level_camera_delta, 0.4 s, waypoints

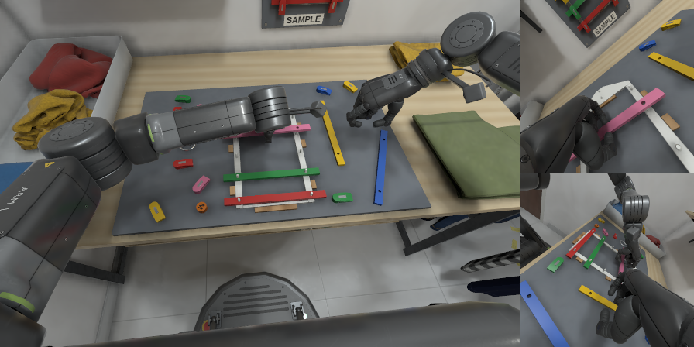R 254 416 382, 0 100 0, -100 0 -3, 14, tips 17 26 106, 17 68 107, 6 43 74, -10 40 66, -21 39 59. L 19 488 426, -1 100 4, 11 4 -99, 6, tips 18 -32 107, 18 -60 108, 6 -45 62, -10 -43 56, -22 -42 50. Base. Head -5 54. Camera 520, 0 86 52, 100 -1 0

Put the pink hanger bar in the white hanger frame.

R500500500500500500501t500499500i500500500m500500500r500500500l500500500 L500505500500500500494t500495498i502508495m500500500r500500500l500500500 B500500500 E500500
